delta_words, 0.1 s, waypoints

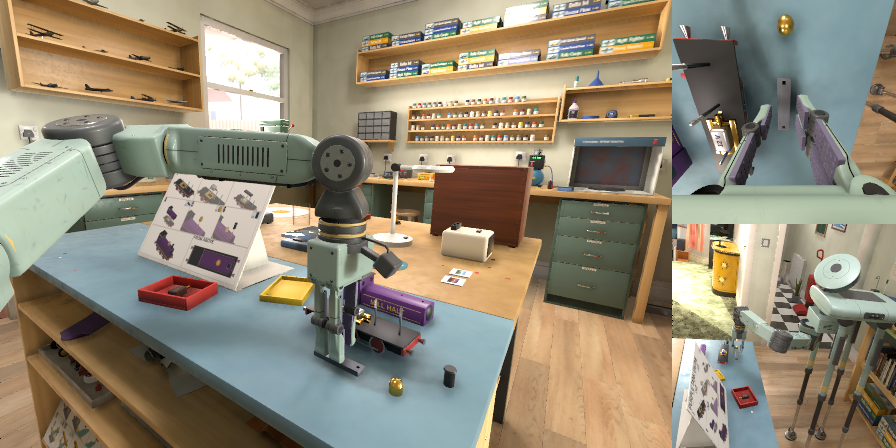R 11 254 433, 0 100 0, -61 0 -79, 31. Base. Camera 294, 0 20 98, 100 -2 0

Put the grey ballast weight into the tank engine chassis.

R down 8 cw 1 B500500500
